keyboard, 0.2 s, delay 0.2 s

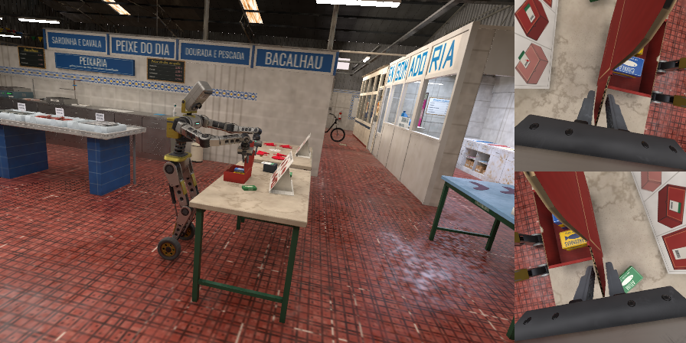R -39 513 2160, 8 93 37, 98 0 -20, 21. L 21 513 2463, -8 93 -37, -98 0 19, 21. Base. Camera 711, 3 26 96, 99 -10 0

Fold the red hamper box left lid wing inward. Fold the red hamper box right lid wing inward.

R> x8 L> x6
